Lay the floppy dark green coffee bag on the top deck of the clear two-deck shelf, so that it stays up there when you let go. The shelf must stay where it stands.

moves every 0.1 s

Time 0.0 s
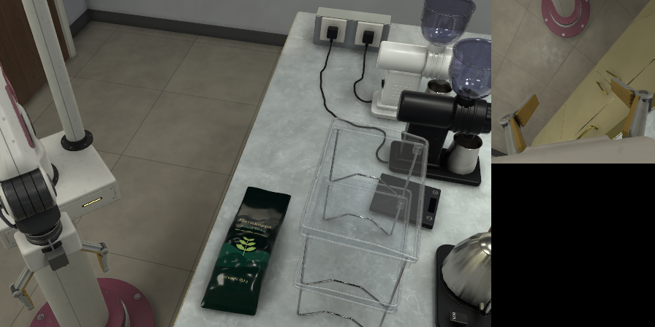C544 R408724392500600500582500557144

R500500500500500500494
R505497501
R513492502500502499500
R526485504500504498500
R539479506500506498500
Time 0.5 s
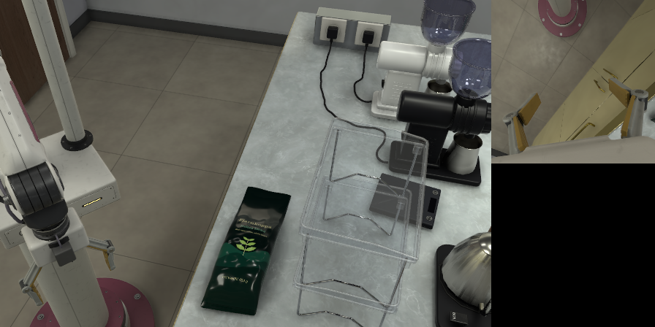C544 R414721393501600500584499554138

R550477510499509497500
R557477514499511496500
R560480518499513495500
R561482521499514494500
R561484524499515493500
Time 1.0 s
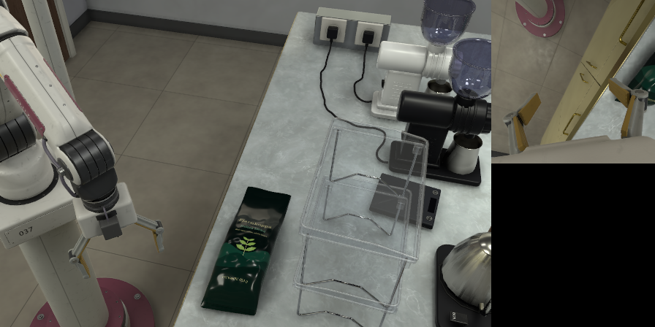C544 R440711400507600497593495537138

R560486527500515493500
R559489529501515494500
R558491532502515494500
R557493535502516494500
R555494538502516494500
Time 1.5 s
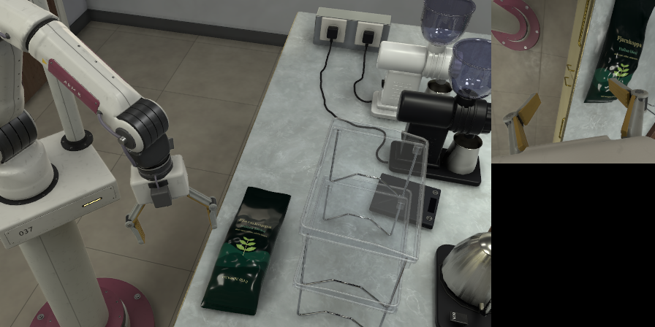C544 R466707415514599495598486513138

R553496540502516495500
R551498542502516496500
R550500545503515496500
R548503547503515496500
R545506546503515496500
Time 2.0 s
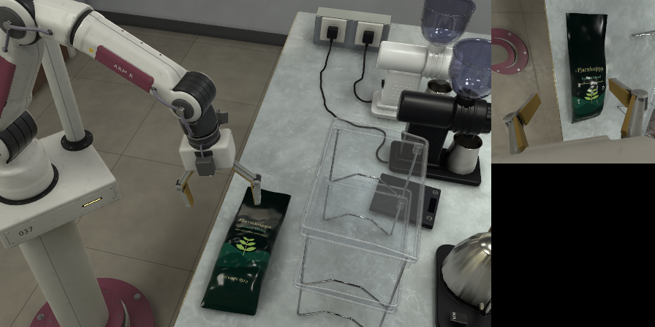C544 R488706435518598495598481489138

R541509544502514497500
R533510537502511498500
R525509528502508498500
R515507516
R507504508501502499500
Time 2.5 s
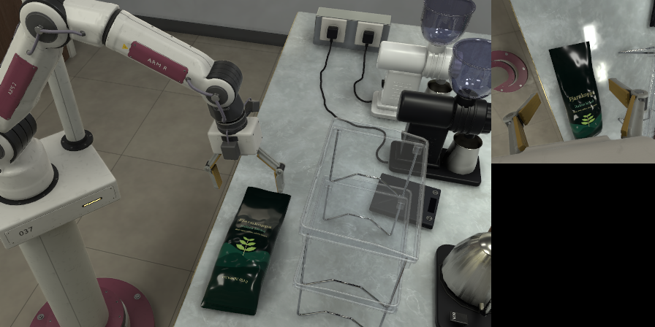C544 R500710449520598494594479474138

hold
hold
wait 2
R500501499
R503506499500500501500
R506513499
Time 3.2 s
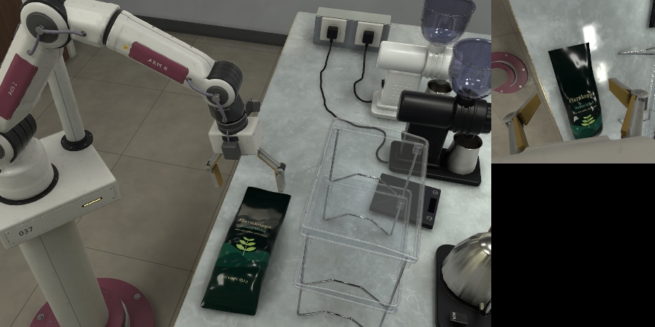C544 R501711449520598495594479474138

R511521498501500502500
R513527498501500503500
R513531497501500504500
R512531498501500504500
R510527498
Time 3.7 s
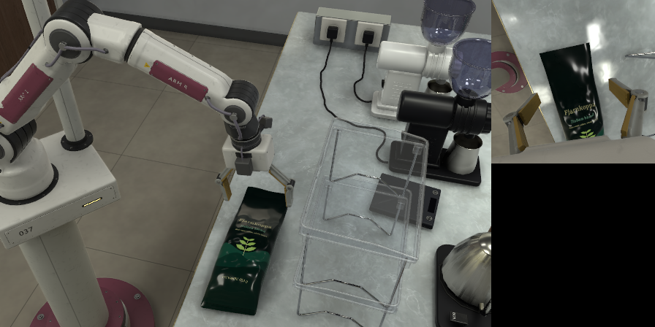C544 R506723448515599496595485474138

R508523498
R506518499500500500500
R504515499
hold
hold
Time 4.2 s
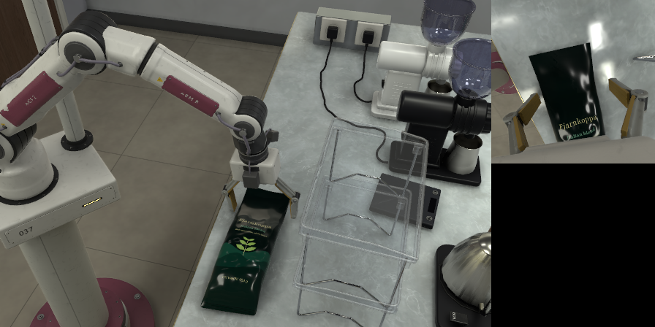C544 R509731448514599496595486474138

hold
R500500500500500500460
R500500500500500500460
R500500500500500500460
hold
R500500500500500500460
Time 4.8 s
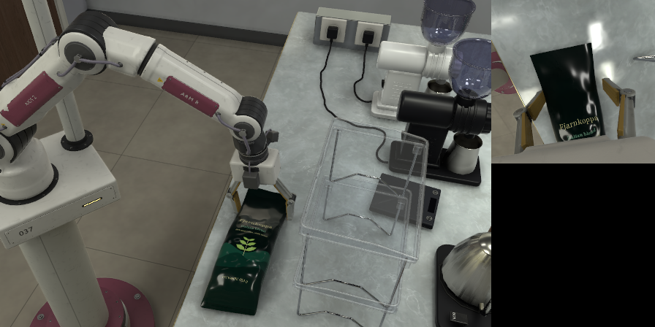C544 R509731448514599496595486474105

R500500500500500500460
R500502500500500500490
R501502499500500500490
R502503499500500499490
R501503499500500499490
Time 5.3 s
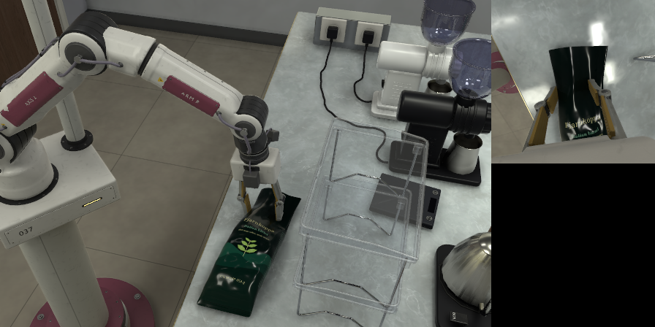C544 R508730448512599497596487474066

R501503499499500499490
R501503499499500499490
hold
R501503500500500499490
R500503500500500499490
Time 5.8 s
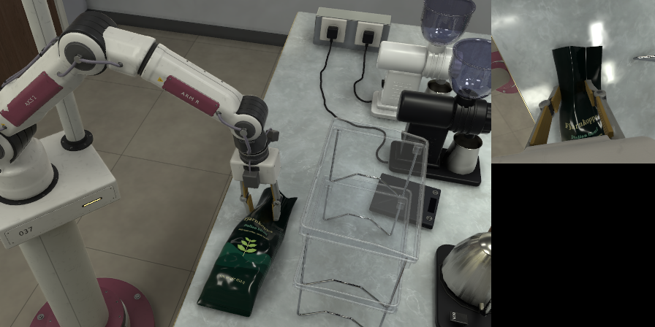C544 R508730448513599496596487474046

R501502500500500499490
R501503500500500499490
R501502500500500500490
R501502500500500500490
R501502500500500500490
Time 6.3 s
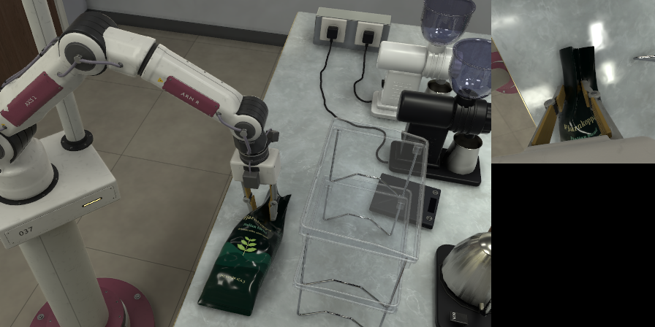C544 R508730448513599497596487474037

hold
R500501500500500499490
R500501500500500500490
R500501500500500500490
R500501500500501500490
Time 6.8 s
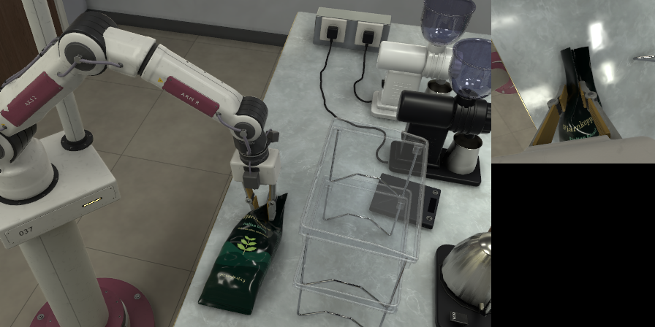C544 R509731448513599496596486474026

R500501500500500500490
R500500500500500500491
R500500500500500500491
R500500500500500500491
hold
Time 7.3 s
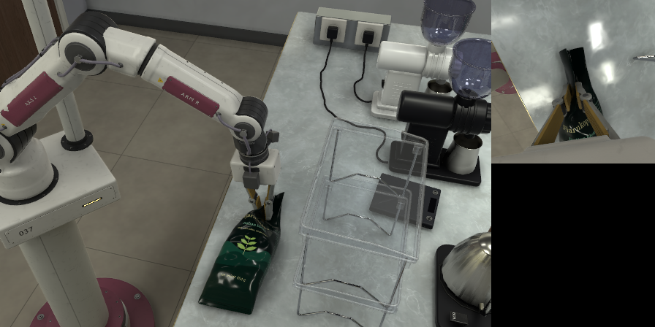C544 R509731448513599496595486473007

R500501501500500500495
hold
hold
hold
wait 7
R498494497502500498500
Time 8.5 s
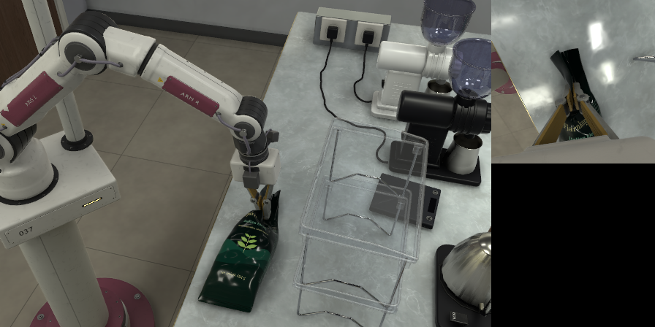C544 R509731448514599496595486474003

R497486494504500496500
R495474490506499492500
R495464487507498489500
R493452483507498487500
R492444481507498485500
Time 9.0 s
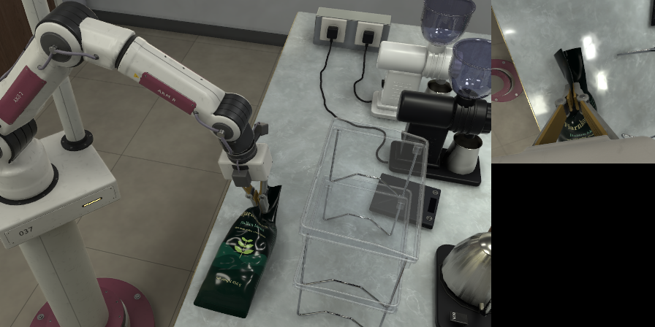C544 R507719443526596505594476474003

R492438481506498485500
R493436482504498486500
R495435483502498487500
R495436483501499487500
R496435483500499487500
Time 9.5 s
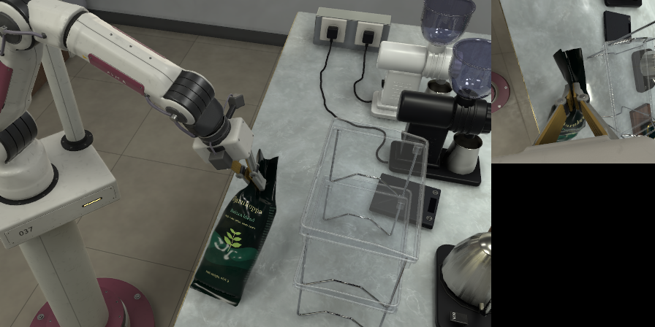C544 R504691435546588513587458475003

R497435484499500488500
R499434486498500488500
R500434487497501488500
R502433487497501486500
R503433488496501486500
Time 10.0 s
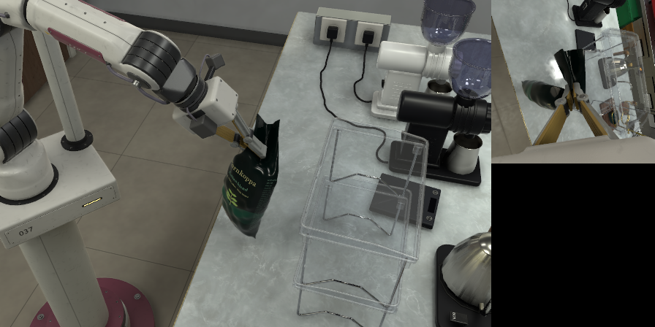C544 R503661429562577511577441475003

R505433489496501486500
R507433490496502486500
R508434491496502486500
R509434493497502486500
R511433494497502486500
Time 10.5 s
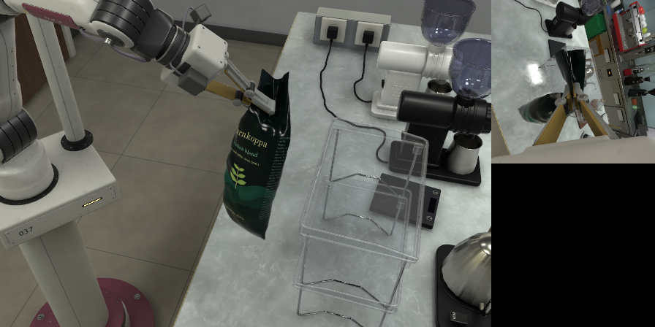C544 R507631424577563505562425477003

R513434494497502486500
R515434495497501485500
R516435496497500484500
R516441497498500485500
R515449498498500487500
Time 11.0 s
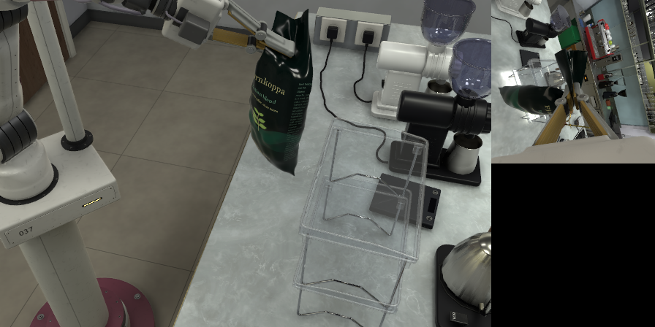C544 R513602422589545503545413480003

R512460499499500489500
R510471500499500492500
R506483500499500495500
hold
hold
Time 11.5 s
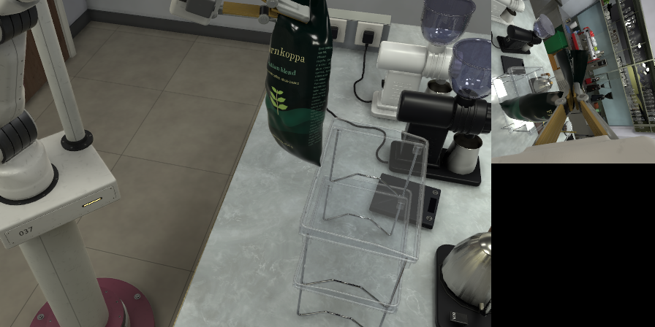C544 R517591422593535502535408480003

hold
hold
hold
hold
hold
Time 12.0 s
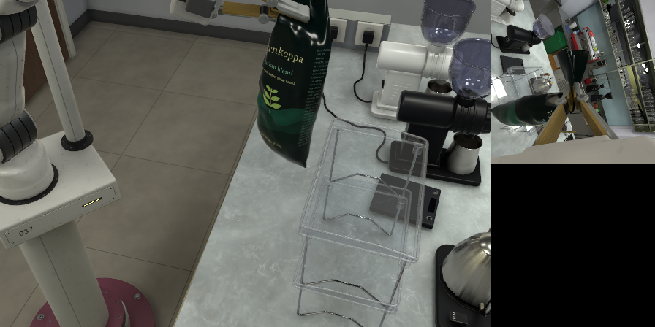C544 R517591422594535502535408481003

hold
hold
hold
hold
hold
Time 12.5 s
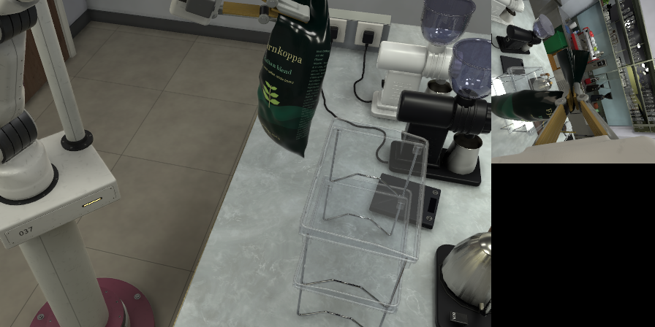C544 R517591422594535502535408481003

hold
hold
R507500499500500499500
R515500498
R526500497499500498500
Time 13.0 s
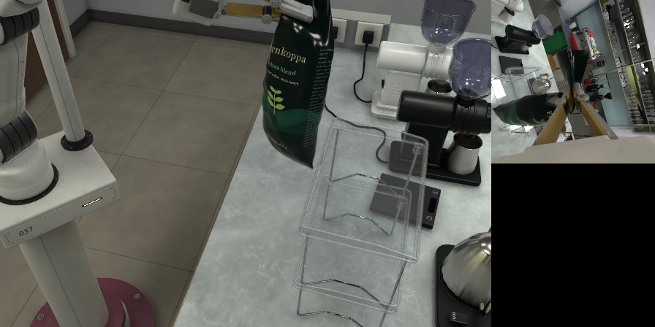C544 R519591422594535502535408481003

R533499496498500496500
R542499495497500493500
R547500493497500490500
R550503493496500487500
R548506494496500486500
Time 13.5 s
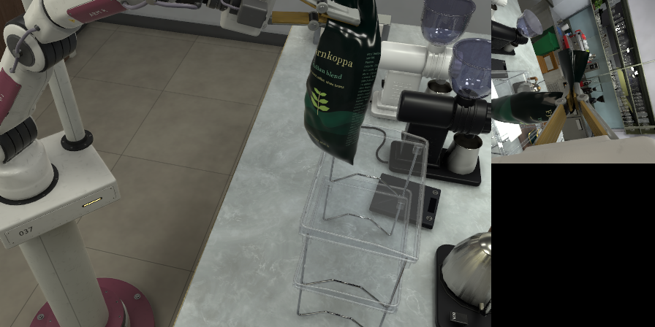C544 R537591420597525501525405484003

R539514494498500490500
R528521493502501495500
R515527492508502501500
R507530490514504505500
R501530488518505507500
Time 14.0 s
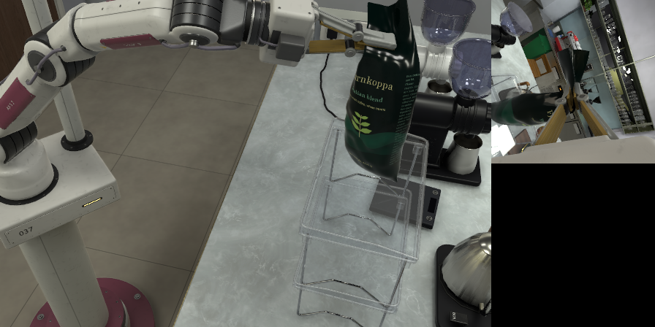C544 R550601417598519500519404477003

R499528486519505507500
R497528484520505507500
R497528481520506506500
R496529478520506506500
R495529475520507505500
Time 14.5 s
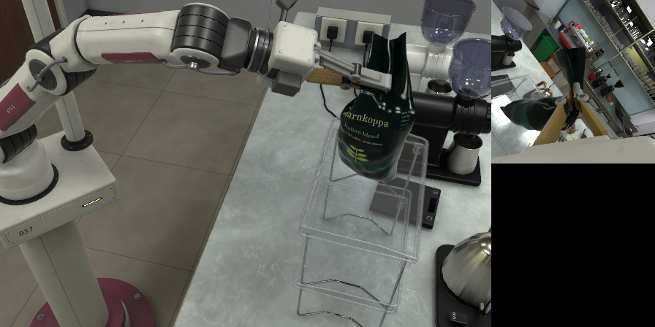C544 R549613409596529499525418448003

R495531474520507505500
R495532473519507505500
R497537472519507505500
R497539472519507505500
R497543474517507504500
